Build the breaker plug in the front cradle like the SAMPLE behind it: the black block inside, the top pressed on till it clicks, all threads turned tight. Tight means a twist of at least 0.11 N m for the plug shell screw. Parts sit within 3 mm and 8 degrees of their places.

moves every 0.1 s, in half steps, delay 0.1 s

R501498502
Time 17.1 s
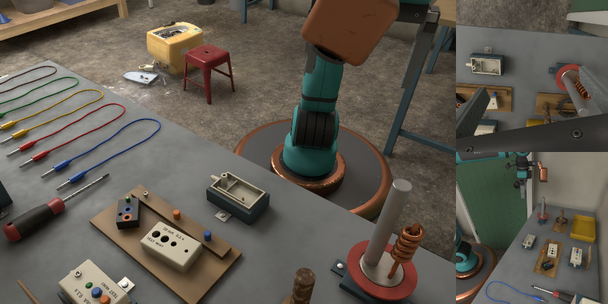C540 R539555360500600500593500464110

E507510
E524535
E546568
E565594
E571604
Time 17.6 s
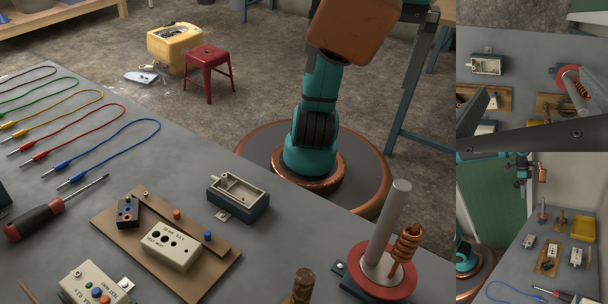C540 R539555360500600500593500464110

E563591
E542560
hold
hold
hold
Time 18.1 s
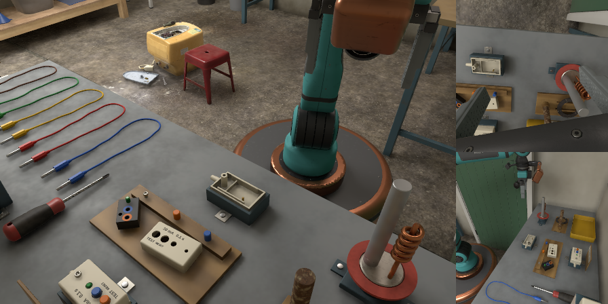C540 R539555360500600500593500464110

hold
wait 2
R482506503495506504462
R462516502491512510500
R438528500486520518500
R418538499481526523500
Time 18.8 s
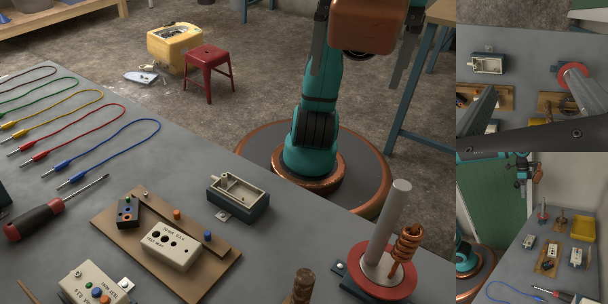C540 R537556360498600499593501462078

R401548498477532528500
R387554497476536532500
R380558497473540535500
R376560497473540536500
R376560497471542535500
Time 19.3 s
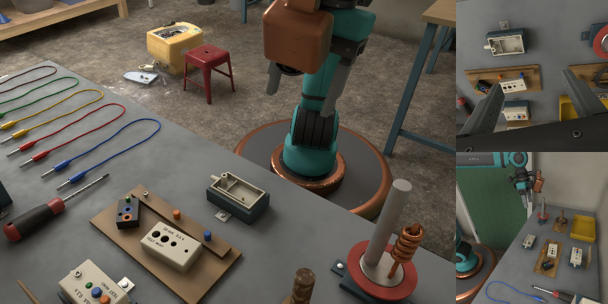C540 R518566359479597487581510443072

R375560497472540535500
R376560497473540535500
R375562496474540536500
R376564497472540536500
R378564496472540537500
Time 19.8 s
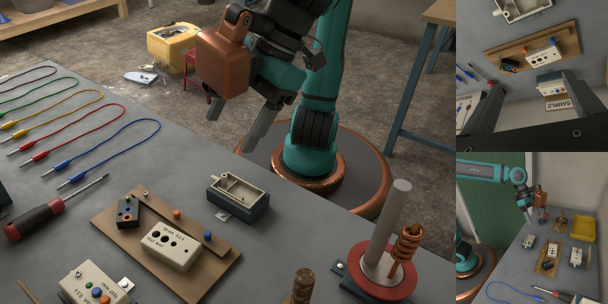C540 R494578358454586480560514421072

R380566497471540536500
R380566496473540535500
R381570497474540534500
R385572495475538535500
R395576497476534532500
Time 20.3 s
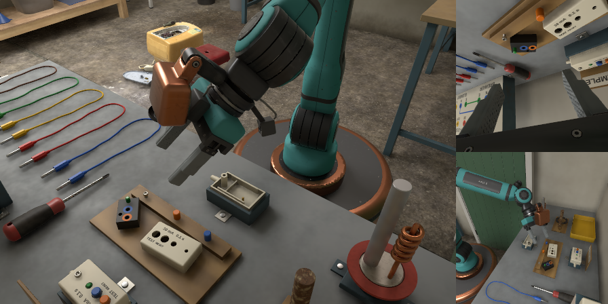C540 R470591357430569482533509406072

R412578495480528527500
R441570498486520517500
R467558500
R489536502
R500518502
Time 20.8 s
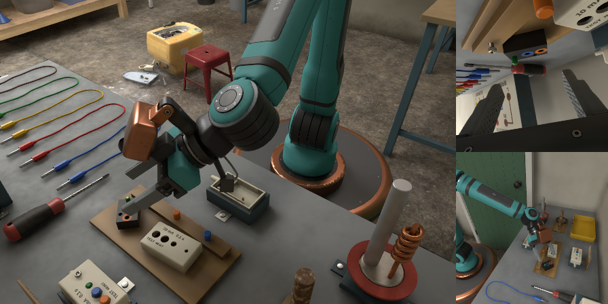C540 R454606356418555488515500401072

R502506500500500502500
hold
hold
hold
hold
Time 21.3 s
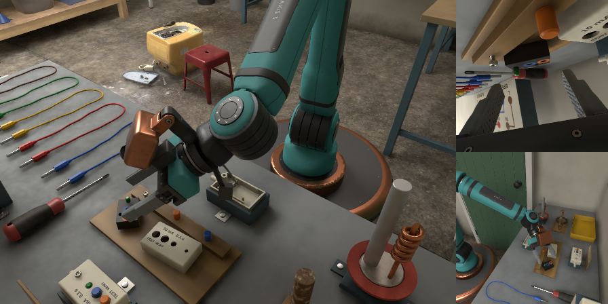C540 R454608356417554488514500401072

hold
R500496502
R502494502
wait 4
R496510501
R490524499
R486536498
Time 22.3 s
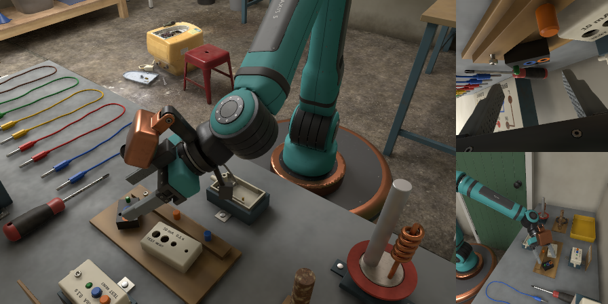C540 R454608356417554488514500401072

R486538496
R490526499500498498500
hold
hold
R502500502500500500500
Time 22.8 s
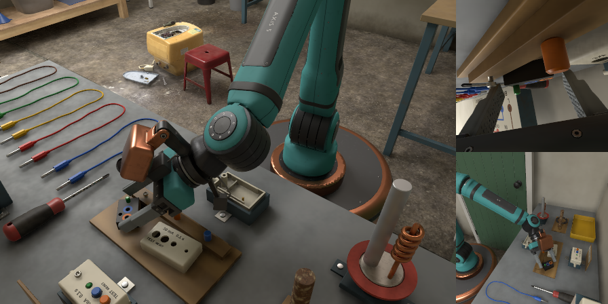C540 R451614355417555488515500401072

hold
R502498502500500500473
hold
hold
hold
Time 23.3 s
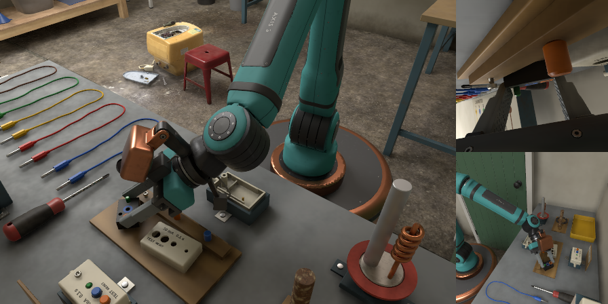C540 R451615355417555488515500401051

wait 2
R502482502
R506464501500498502500
R528444504499490504500
R553434508499478504500
R581438513499468506500
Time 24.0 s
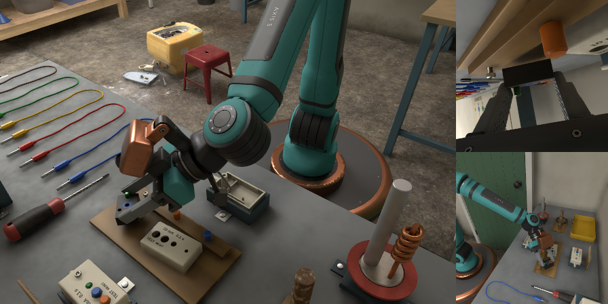C540 R452611355417555487516501401051

R599450517499460506500
R609468516500456508500
R612480517500454508500
R613488516499452508500
R613494517501452507500
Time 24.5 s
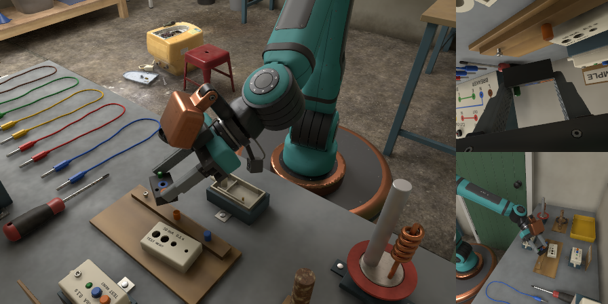C540 R470602358421551466540502408051

R614498518501452507500
R612500519500452507500
R610502517500454507500
R600504515501458506500
R579512511502468504500
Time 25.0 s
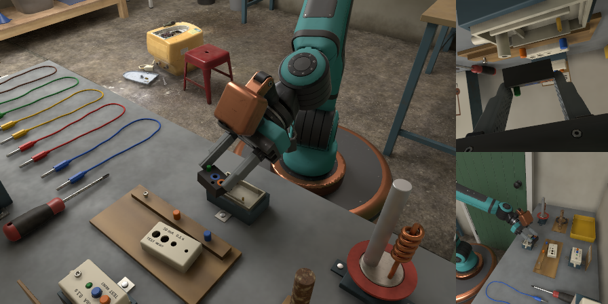C540 R492602361432547443566505425051

R554518508500478503500
R528516504500486500500
hold
hold
hold
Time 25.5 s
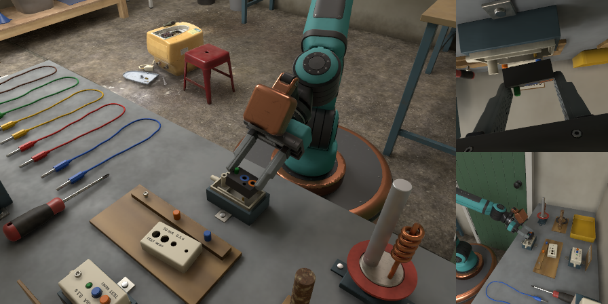C540 R502604362441546433577507437051

R501498502
hold
R501500502
R501506502
R500512503500500503500
R500514503
R500510503501500502500
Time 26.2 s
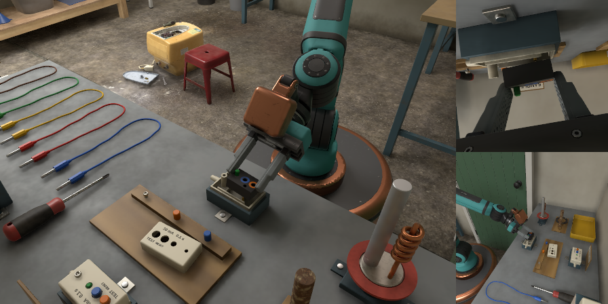C540 R502606363441546433577507437051

R500508503505500496500
R498508501509500492500
R497508500512502490500
R499510498512502490500
R500508497509500492500
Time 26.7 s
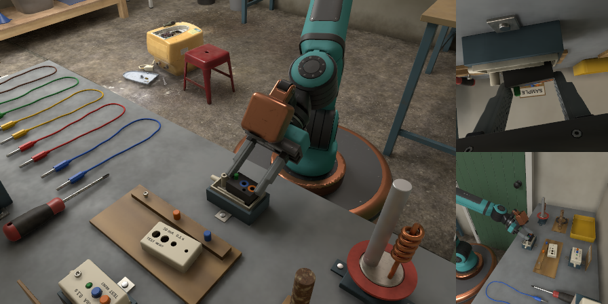C540 R502608363443551435577508437051

R502504499505500493500
R500504500499500493500
R500504503495500491500
R500506503492500491500
R498504504494500492500
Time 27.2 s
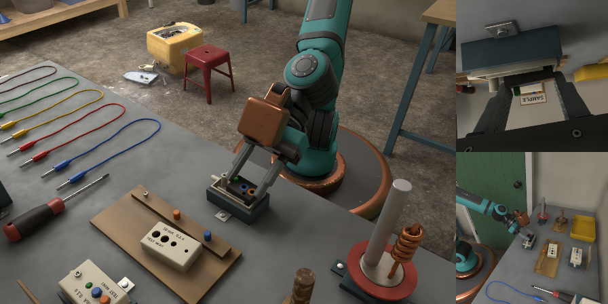C540 R502610362446555436578504437051

R500502503
R500500503497500497500
hold
hold
hold
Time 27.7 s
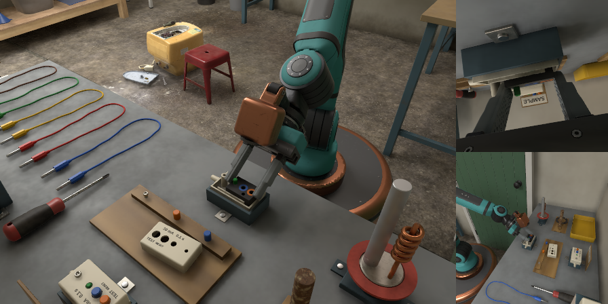C540 R502610362447555435578500437051

R501498502500500500510
R501498502500500500503
hold
hold
hold
hold
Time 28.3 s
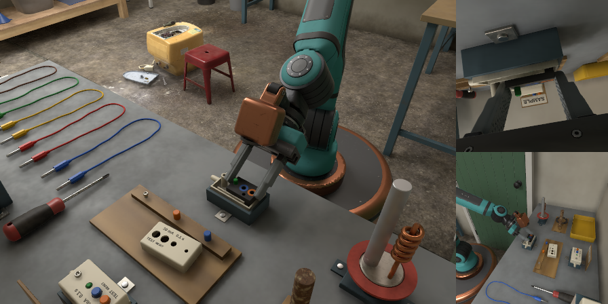C540 R502610362447555435578500437054

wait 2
R500482500
R499466498498502501500
R493450488500510500500
R483444475500522500500
R474452459502534499500
R468466451500540500500
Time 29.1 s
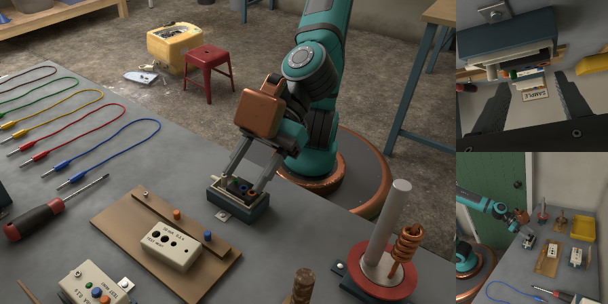C540 R501604361445555437575500434054

R464480446500544500500
R464488445500546500480
R463496444500548500500
R464502444500548500500
R466518448500544500500
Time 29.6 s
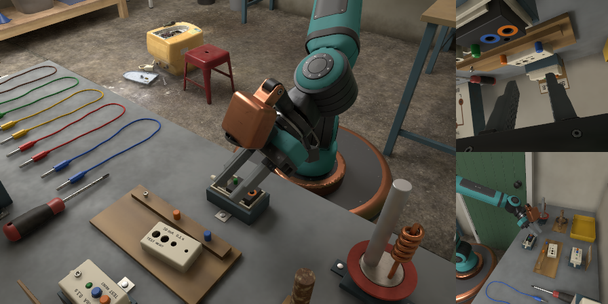C540 R494600350430556456553500415034

R470534454500538500500
R479544470500526500500
R489544485
R495530496500506500500
hold
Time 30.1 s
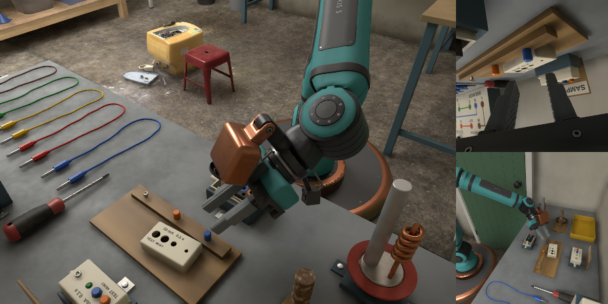C540 R489607342421556474532500405034

hold
hold
hold
hold
R497508501
R492518499
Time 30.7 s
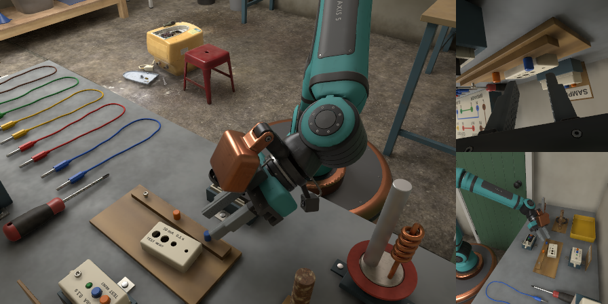C540 R488609342421556474531500405034

R488526498
R488526498
R492518499
hold
hold
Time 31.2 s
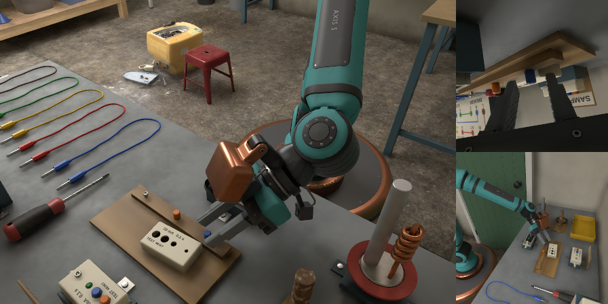C540 R486614341421556474531500405034

hold
R500498500500500500474
hold
hold
hold
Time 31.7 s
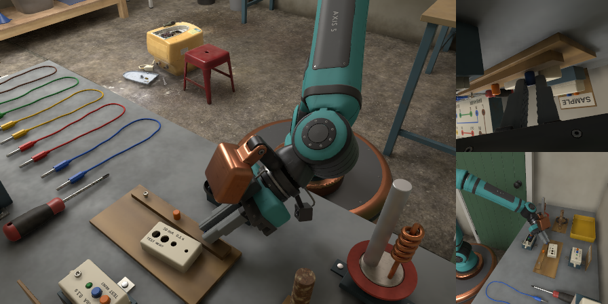C540 R486614341421556474531500405011

hold
R501498503500500500497
hold
R501498503500500500497
R499498502500500500497
R499498502500500500497
R499498502500500500497
hold
R499498502500500500497
R499498502500500500497
R499498502500500500497
R499498502500500500497
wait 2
R499488502
R499476502
R501462503500500500497
R504452508
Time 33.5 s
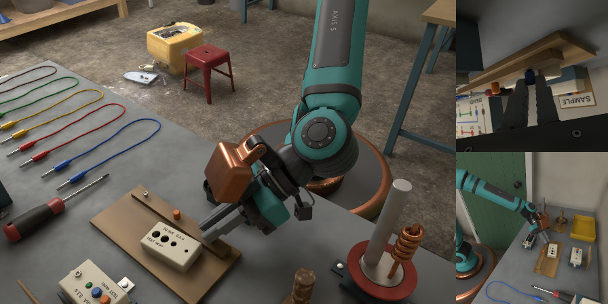C540 R486613341421556474531500405011

R514444521
R527438540
R544446565499500502500
R558458586
R565480595
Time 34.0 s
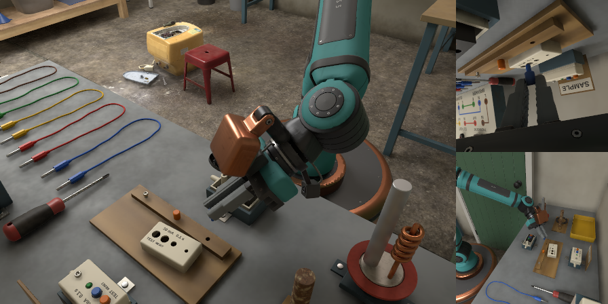C540 R489603346421556474531501405011

R563496595
R549510573
R532518549
R516516527
hold
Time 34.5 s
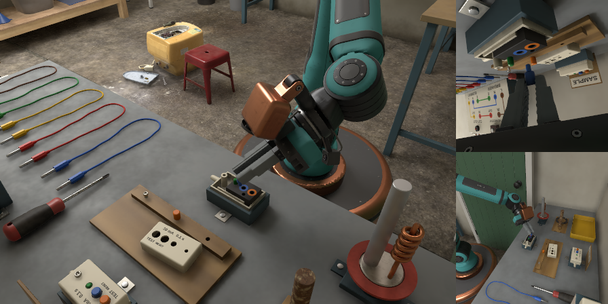C540 R500602362421555474531500405011

hold
hold
hold
R502500501
R502502501
R502508501
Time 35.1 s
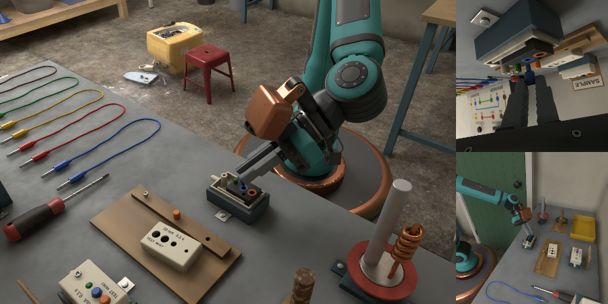C540 R501603363421556474531501405011

R502514501
R502516501
R502514501
R501510503
R499506502
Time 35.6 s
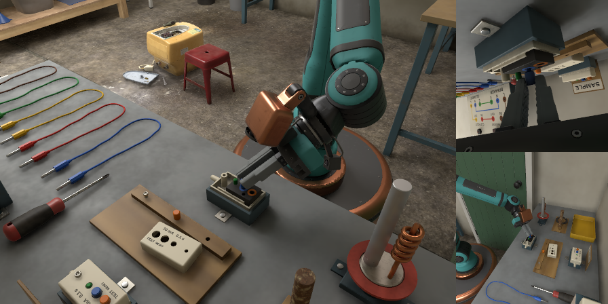C540 R502606363421556474531501405011

hold
hold
hold
R501498503500500500510
R501498503500500500506
hold
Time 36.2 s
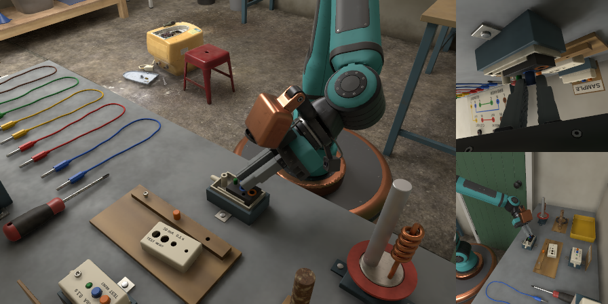C540 R502607363421556474531501405019

hold
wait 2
R497480501
R491460497498504499500
R462446487498514499500
R428446475499528497500
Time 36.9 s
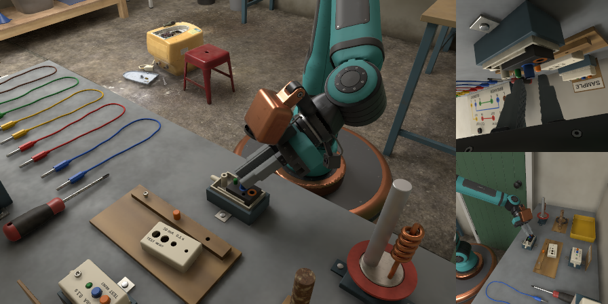C540 R501604363421556475530500405017

R395462459501540498500
R380482453501548498511
R383514455500546498500
R398542463500540498500
R432558477500528500500
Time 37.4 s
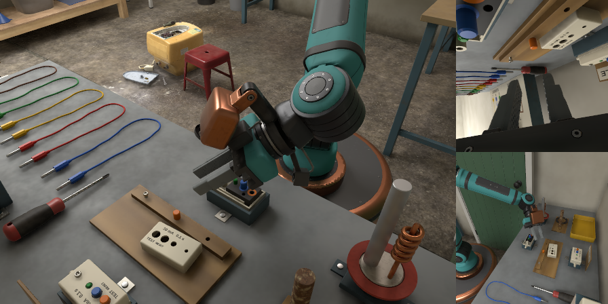C540 R481600355418557496504500400028

R462558489
R488540498
hold
hold
hold
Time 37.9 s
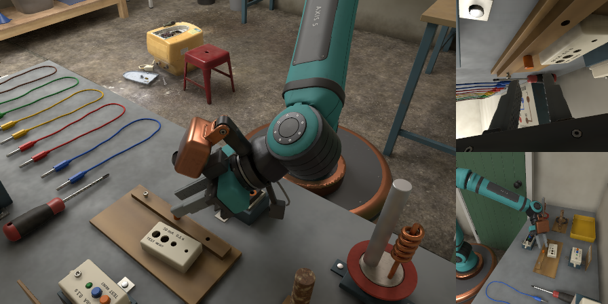C540 R475608353418557504495500400028

hold
R496508502
R492518502
R488526503
R488526501
R492518500
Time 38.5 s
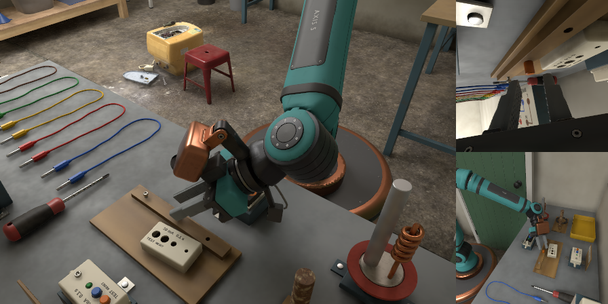C540 R474611353418557504495500400028

hold
hold
R500498502
R500498502500500500480
hold
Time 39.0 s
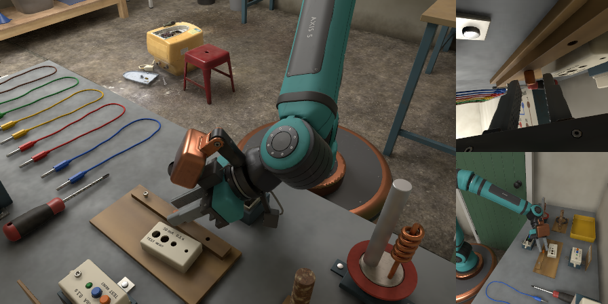C540 R472614353418557504495500400028

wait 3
R500498502500500500497
R500498502500500500497
R500498502500500500497
R500498502500500500497
R500498502500500500497
R500498502500500500497
R500496502500500500497
R500484502500500500497
R502472502
R504456502
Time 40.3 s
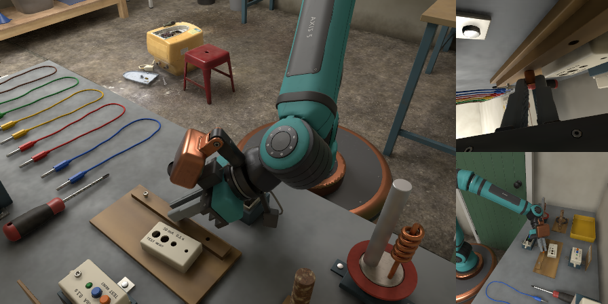C540 R472613353418557504495500400011

R512446503
R537440510
R567440519
R601450527
R622466532
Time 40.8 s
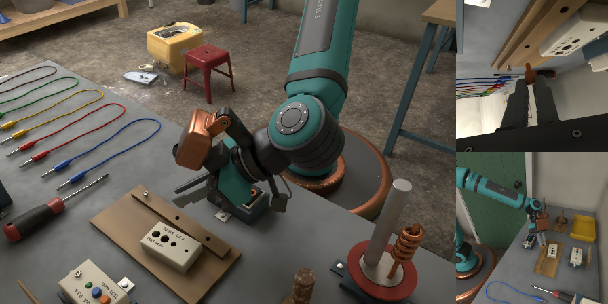C540 R477604354418557504495500400011

R630484534
R626498532500500500497
R599510527
R569518519500500498497
R537518512
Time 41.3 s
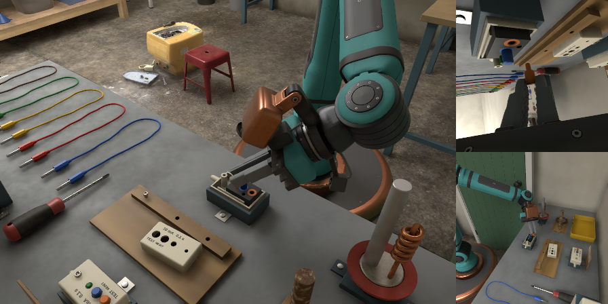C540 R500600359418557504495500400011

hold
hold
hold
hold
R500500502
R500504502
